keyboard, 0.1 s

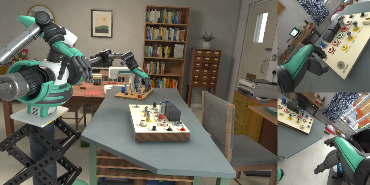R -231 144 753, 1 100 0, 99 -1 -15, 96, tips 15 -12 123, 21 106 124, 4 106 125, -13 107 122, -28 104 102. L 31 287 1211, 2 100 -2, -93 2 35, 33, tips 15 -23 124, 24 -71 125, 6 -71 125, -10 -40 66, -21 -39 60. Base. Camera 433, 1 24 97, 100 -5 0

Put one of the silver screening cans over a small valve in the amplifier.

L> a3 f1 w23 q1
